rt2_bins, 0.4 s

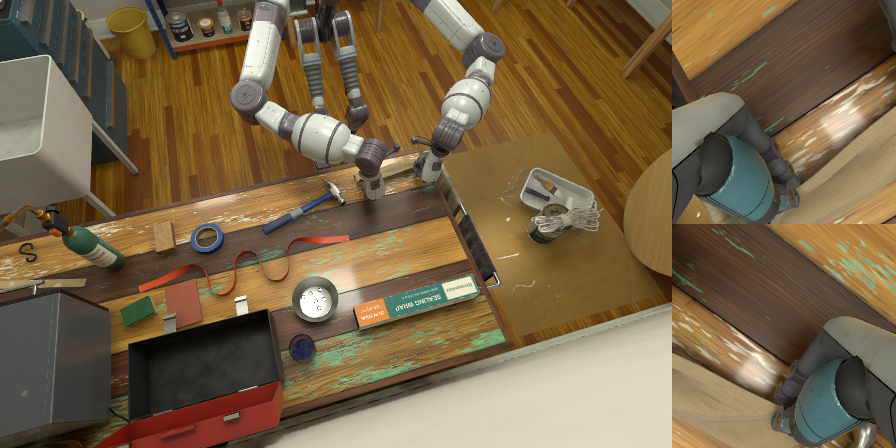R 751 -81 46, -64 1 -77, 77 6 -64, 0, tips 21 51 153, 30 65 156, 4 59 153. L 742 120 51, -64 0 -77, -77 6 64, 0, tips 23 -49 153, 31 -62 155, 7 -56 152. Base. Camera 1426 -410 1192, -43 13 -90, 28 96 0

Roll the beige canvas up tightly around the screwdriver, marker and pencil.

0 130 128 126 128 136 128 255 128 128 128 128 128 128 128 128 128 130 128 126 128 135 128 255 128 128 128 128 128 128 128 128 128 128 128 128
